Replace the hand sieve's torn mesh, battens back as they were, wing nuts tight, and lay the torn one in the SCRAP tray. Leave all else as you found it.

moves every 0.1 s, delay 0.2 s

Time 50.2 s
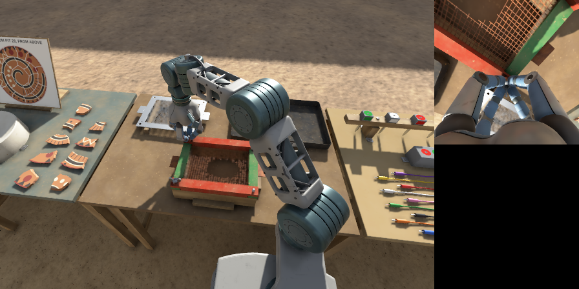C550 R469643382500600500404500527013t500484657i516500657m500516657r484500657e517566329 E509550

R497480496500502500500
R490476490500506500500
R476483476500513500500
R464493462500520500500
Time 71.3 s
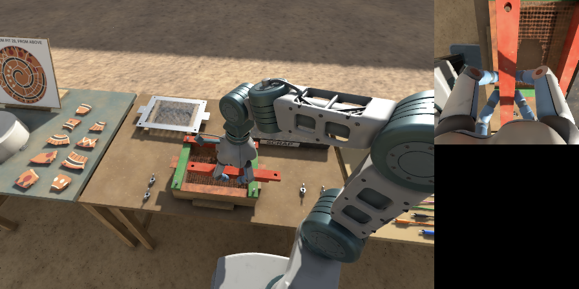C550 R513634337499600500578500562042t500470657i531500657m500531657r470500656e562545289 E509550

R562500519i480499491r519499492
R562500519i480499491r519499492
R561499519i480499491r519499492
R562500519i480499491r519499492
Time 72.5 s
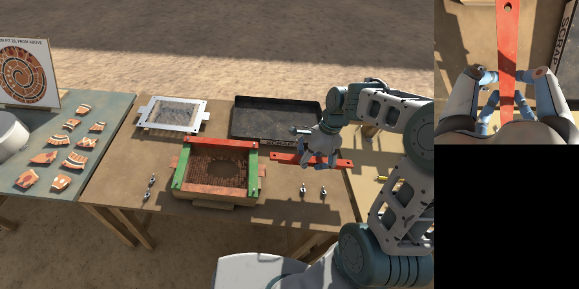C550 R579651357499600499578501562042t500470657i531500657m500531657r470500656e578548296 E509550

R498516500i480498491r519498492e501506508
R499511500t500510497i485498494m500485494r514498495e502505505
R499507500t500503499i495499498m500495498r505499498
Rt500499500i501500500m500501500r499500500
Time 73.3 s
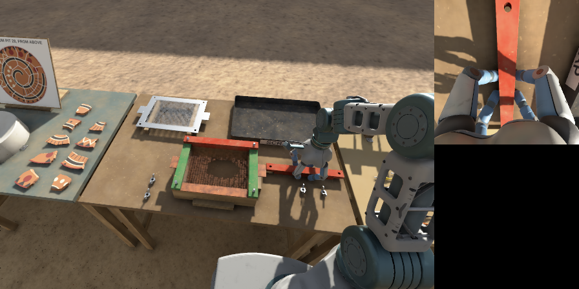C550 R578665357500600500578500562046t500468657i534500657m500533657r468500657e578552303 E509550

Rt500495500i504500500m500504500r495500500
R500497500i501500500
R500482500
R500465500
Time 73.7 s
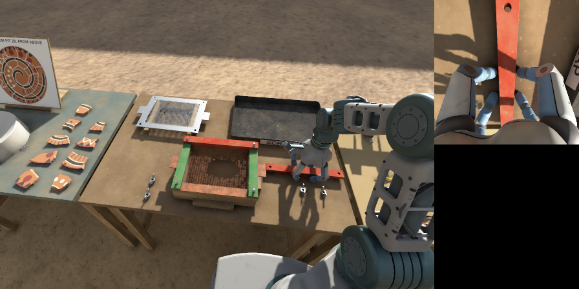C550 R578665357500600500578500562063t500459657i541500657m500541657r459500657e578552303 E509550

R500450499
R498444500
R484449505
R468460510
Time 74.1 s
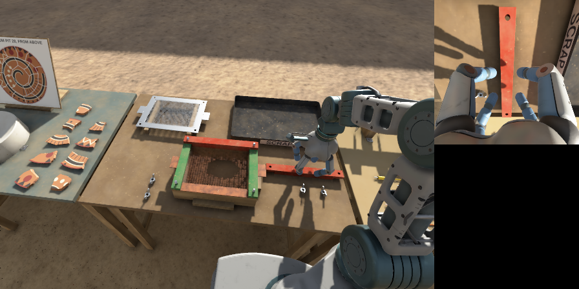C550 R578652357500600501578500562063t500459657i541500657m500541657r459500657e578549296 E509550

R452478514
R443493516
R439500517
R438500517
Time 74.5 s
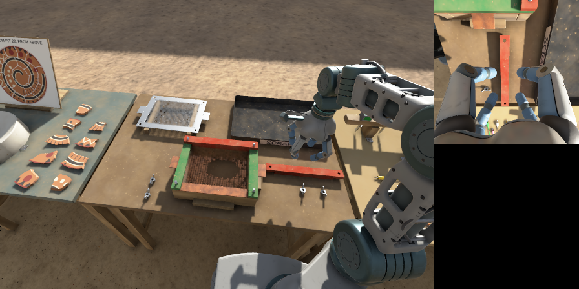C550 R563635362500600500578500562063t500459657i541500657m500541657r459500657e571547295 E509550

R439500517
R439500517e473508526
R439500517
R440500516
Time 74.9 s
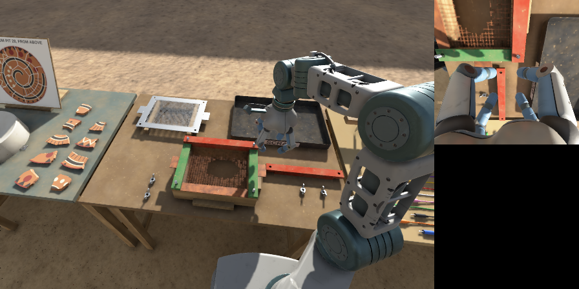C550 R540635368500600500578500562063t500459657i541500657m500541657r459500657e562548303 E509550

R439501517
R442503516
R455512512
R471521508
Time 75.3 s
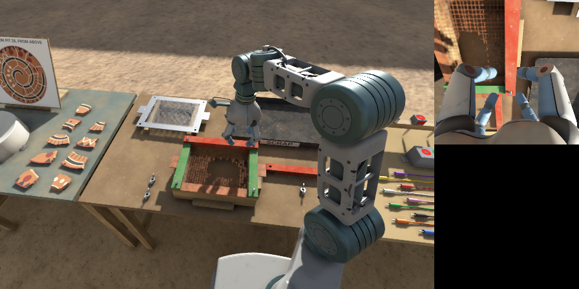C550 R514635375500600500578500562063t500459657i541500657m500541657r459500657e548552314 E509550

R487524504
R496523501
R500520500
R501517500t500504500i496500500m500496500r504500500
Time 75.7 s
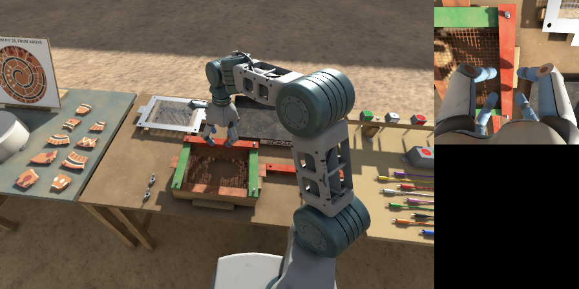C550 R500642379500600500578500562063t500459657i541500657m500541657r459500657e538556321 E509550

R501510500
Rt500504500i496500500m500496500
R500500500t500504500i496500500m500496500r503500500
R500500500t500504500i496500500m500496500r503500500
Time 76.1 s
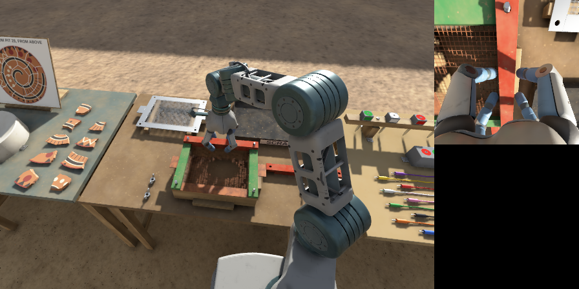C550 R500649379500600500578500562058t500462657i539500657m500538657r461500657e537557323 E509550

Rt500504500i496500500m500496500r503500500
Rt500504500i496500500m500496500r503500500
Rt500504500i496500500m500496500r503500500
Rt500499500i501500500m500501500r503500501
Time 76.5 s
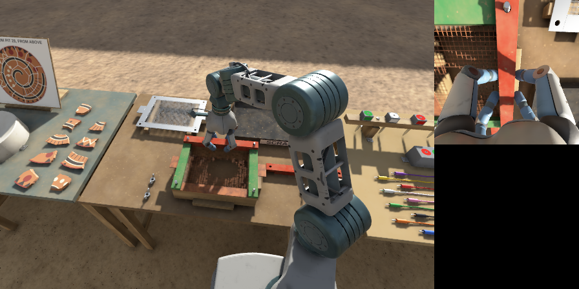C550 R500649379500600500578500562047t500467657i533500657m500533657r466500657e537557323 E509550

Rt500501500i499500500m500499500r499500501
Rt500506498i491500497m500491497r507500498
Rt500512496i482500494m500483494r515500494
Rt500515494i478500491m500478491r521500491
hold
Rt500513495m500481492r518500492
hold
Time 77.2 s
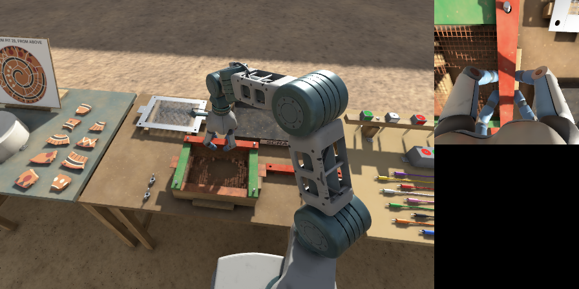C550 R500649379500600500578500562042t500470657i531500657m500530657r469500656e537557323 E509550

hold
R500492500
R500485500
R500481500
R500480500
R501477500
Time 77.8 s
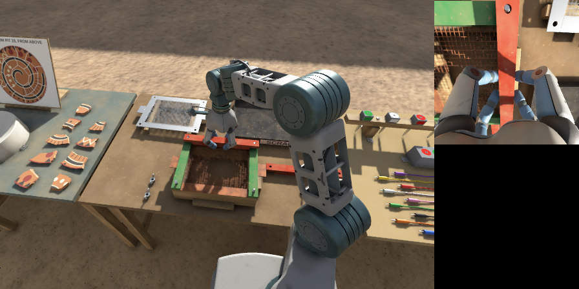C550 R500646379500600500578500562042t500470657i531500657m500530657r469500656e538556322 E509550

R505475499
R524480498
R545487497
R559494496e536494486
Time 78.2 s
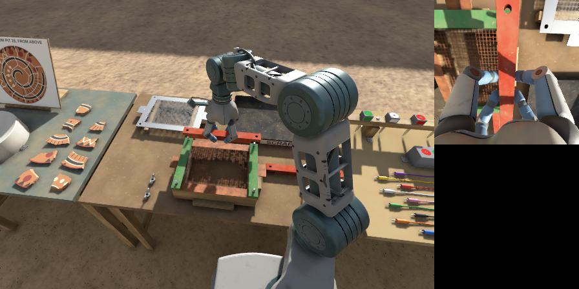C550 R501637379500600500578500562042t500470657i531500657m500530657r469500656e539554319 E509550

R562498496
R562500496
R562500496
R562500495
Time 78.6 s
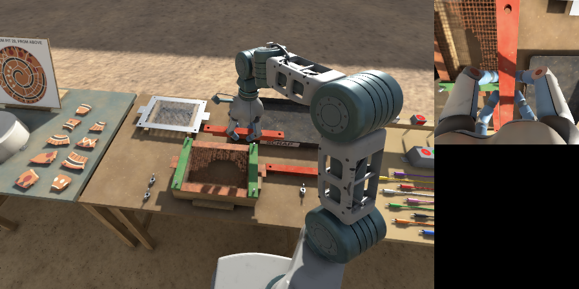C550 R523634377500600500578500562042t500470657i531500657m500530657r469500656e553551313 E509550

R563500495
R562500496
R562500496
R561505496
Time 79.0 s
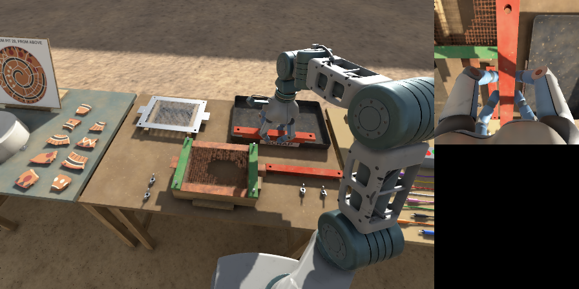C550 R550634375500600500578500562042t500470657i531500657m500530657r469500656e565550307 E509550

R556514496
R538533497
R519549499e510512514
R505552500e506513517
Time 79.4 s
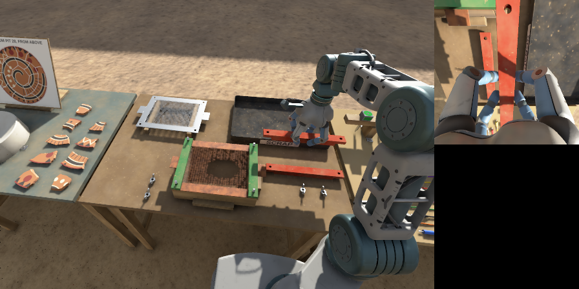C550 R575637374499600500578500563042t500470657i531500657m500530657r469500656e575550305 E509550

R500545500
R499532500
R499522500
R499514500
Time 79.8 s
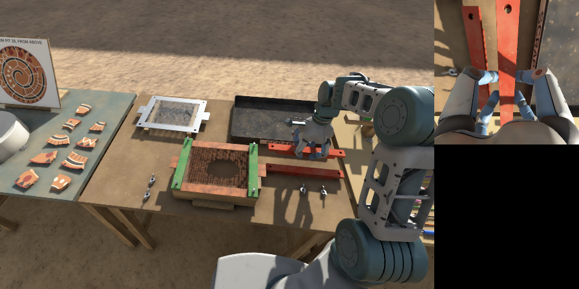C550 R580657374500600500578500562042t500470657i531500657m500530657r469500656e578555312 E509550

R499510499t500509497i485499494m501485494r513499495
R499506500t500503499i495500498m500495498r505500498
R500503500t500499500i501500500m500501500r499500500
Rt500497500i503500500m500503500r497500500
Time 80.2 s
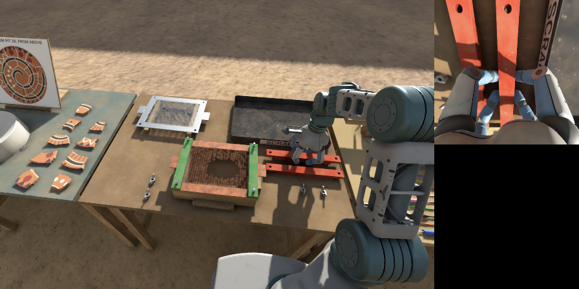C550 R580664373500600500578500562042t500470657i531500657m500530657r469500656e578557315 E509550

Rt500495500i505500500m500505500r495500500
Rt500492500i508500500m500509500r491500500
Rt500492500i508500500m500508500r492500501
Rt500496500i504500500m500505500r496500501
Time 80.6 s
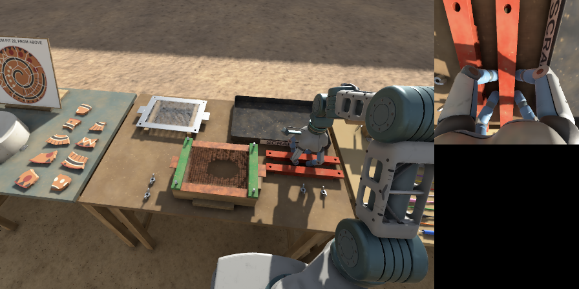C550 R580665373500600500578500562049t500466657i534500657m500534657r466500657e578557315 E509550

R500497500m500501500
R500483500
R500467500
R500452500
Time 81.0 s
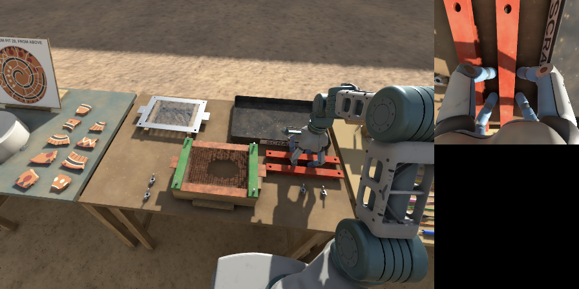C550 R580664373500600500578500562062t500459657i541500657m500541657r459500657e578556314 E509550

R497445500499499500500
R486448499499495500500
R472458496500489500500
R455476494500482500500
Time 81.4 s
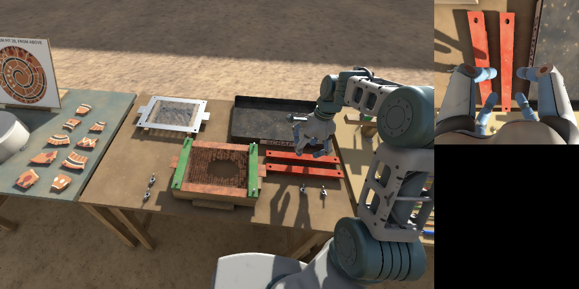C550 R580646373500600500578500563062t500460657i541500657m500540657r459500657e577552307 E509550

R444491493499478500500
R439500493499476500500
R439500493500476500500
R440500492500476500500
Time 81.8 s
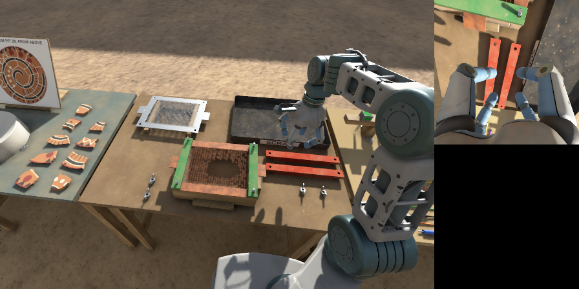C550 R563635371500600500561500579062t500460657i541500657m500540657r459500657e571549302 E509550

R440500492500476500500e481503506
R439500492499476500500
R440500492499476501500
R439500493500476501500
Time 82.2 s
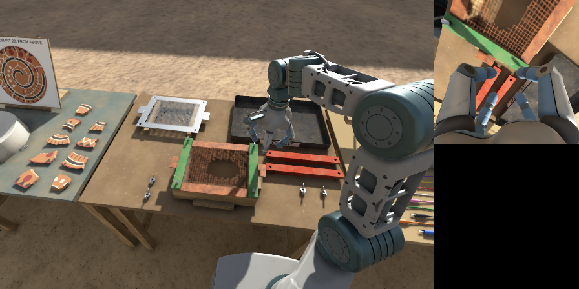C550 R537635368501600500530500596062t500460657i541500657m500540657r459500657e562548303 E509550

R440500492500476500500
R440500492500477500500
R439500493500477501500
R440500492500476501500
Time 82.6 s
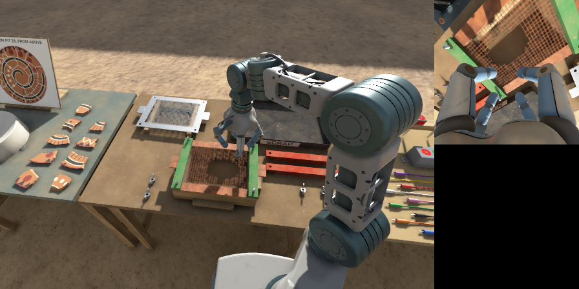C550 R511635364501600500494500600062t500460657i541500657m500540657r459500657e551550308 E509550

R441500492500476500500
R440501493500476500500
R443503493500478501500
R458513494500484501500
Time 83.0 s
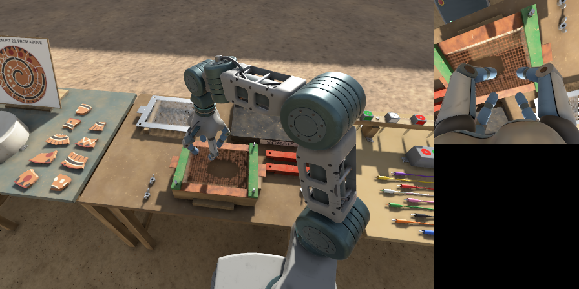C550 R485635361501600500460501592062t500460657i541500657m500540657r459500657e536553312 E509550

R476523497501490501500
R490526500
R497522500
R501519500500500500500e499509504
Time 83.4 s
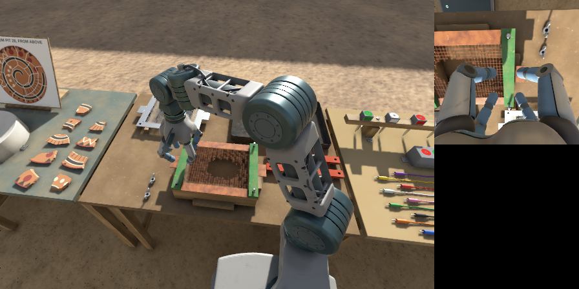C550 R467641359500600500438500578062t500460657i541500657m500540657r459500657e521557316 E509550

R501517500t500504500i495500500m500496500r505500500e499507503
R501510500
Rm500496500r505500500
Rt500504500i496500500m500496500r505500500
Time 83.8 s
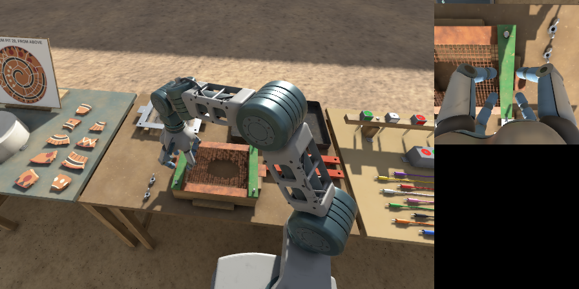C550 R466649359501600500438500578061t500460657i540500657m500540657r460500657e520560317 E509550

R501500500i496500500m500496500r505500500
Rt500504500i496500500m500496500r505500500
Rt500504500i496500500m500496500r505500500
Ri501500500m500501500r500500499
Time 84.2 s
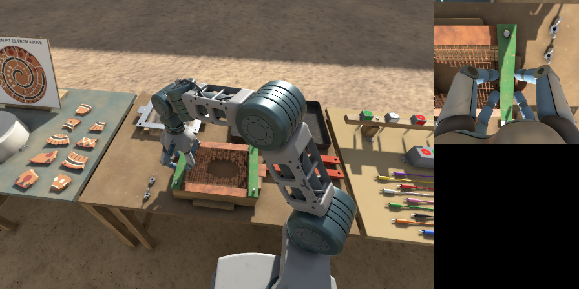C550 R466649358500600500438500578050t500466657i534500657m500534657r467500658e521560317 E509550

Ri495500499m500495499r506500498
Rt500506497i486500495m500487495r514500494
Rt500511495i478500491m500478491r521500491
Rt500512495i479500491m500479491r521500491
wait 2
R500492500
R500484500
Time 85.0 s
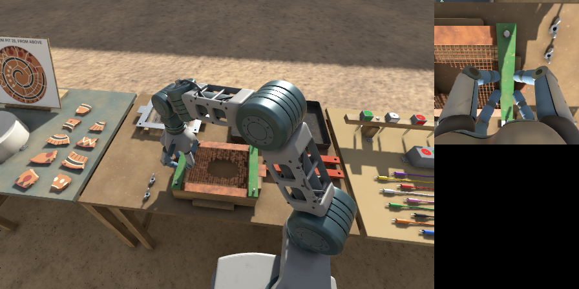C550 R467649358500600500438500578043t500469656i531500657m500531657r470500657e521560317 E509550

R500480500
R499480500
R497476500
R491473499
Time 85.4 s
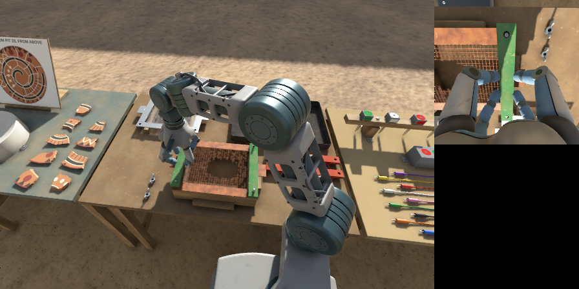C550 R466642358500600500438500578043t500469656i531500657m500531656r470500657e522558316 E509550

R471480497
R449491495
R437498493
R435500492
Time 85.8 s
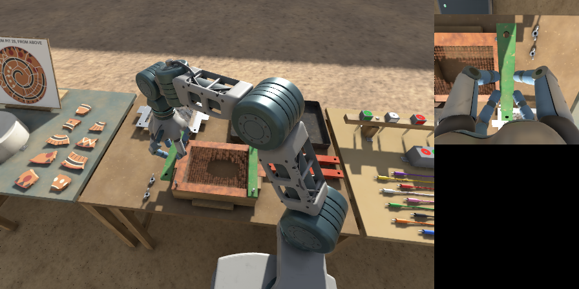C550 R458634358500600500438500578043t500469656i531500657m500531656r470500657e518558316 E509550

R436503493
R439510494
R455529495
R474547497e478526503
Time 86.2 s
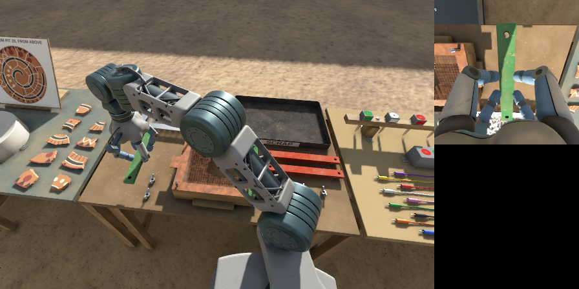C550 R431635355501600499438501578043t500469656i531500657m500531656r470500657e496566318 E509550

R490554500
R498550501
R501538500
R501525500
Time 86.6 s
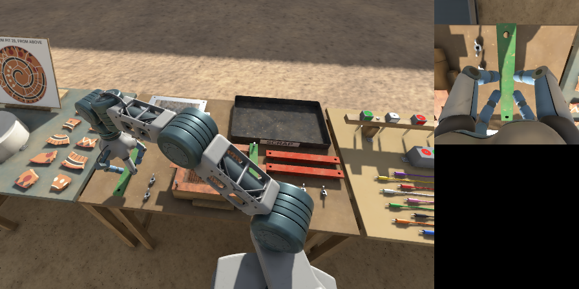C550 R420654353501600500438501578043t500469656i531500657m500531656r470500657e483577319 E509550

R501516500
R501512500t500508497i485500494m500485494r515500494
R501507500t500503499i495500498m500495498r505500498
Rt500499500i501500500m500501500r499500500
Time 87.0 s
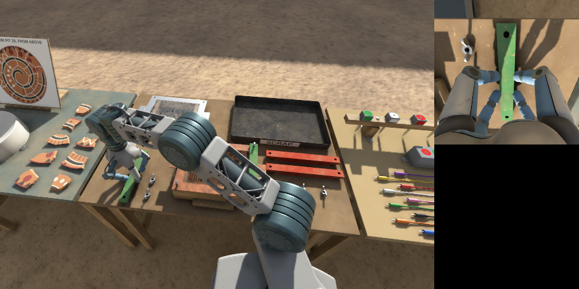C550 R421664353501600500438500578043t500469656i531500657m500531656r470500657e482581321 E509550

Rt500497500i503500500m500503500r497500500
Rt500495500i505500500m500505500r495500500
Rt500492500i508500500m500507500r491500500
Rt500492501i507500500m500507500r491500500
Rt500496501m500504501r495500501
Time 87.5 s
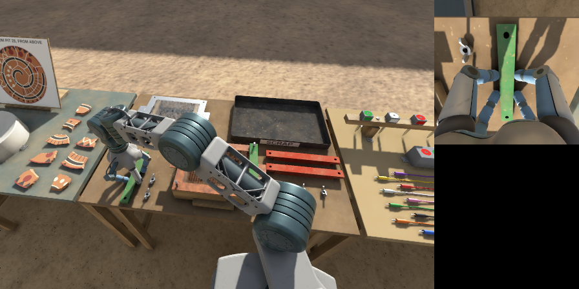C550 R421665353500600500438500578052t500465656i535500657m500535657r466500657e482581321 E509550

R500497500i501500501
R500483500
R500465500
R500449500
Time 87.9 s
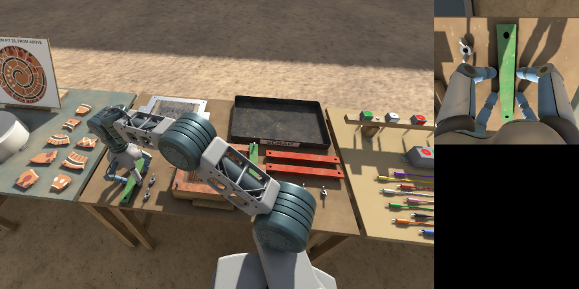C550 R421665353500600500438500578063t500459657i541500657m500541657r459500657e482581321 E509550

R503443500
R517448500
R534460500
R550477499e545477497
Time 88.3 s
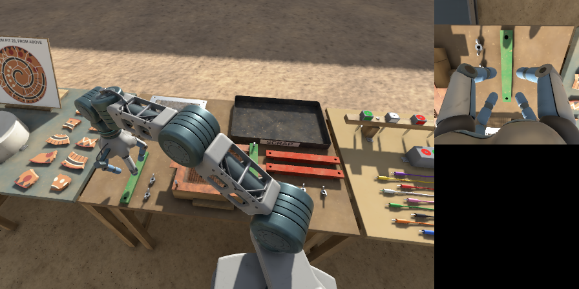C550 R421646353500600500438500578062t500460657i540500658m500541658r459500658e484574319 E509550

R559492498
R563499498
R564500498
R563500499
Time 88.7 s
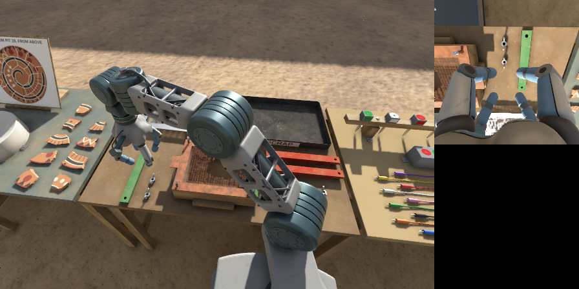C550 R440635353500600501438500578062t500460657i540500658m500541658r459500658e502564317 E509550

R564500499
R563500499
R563500498
R563500498
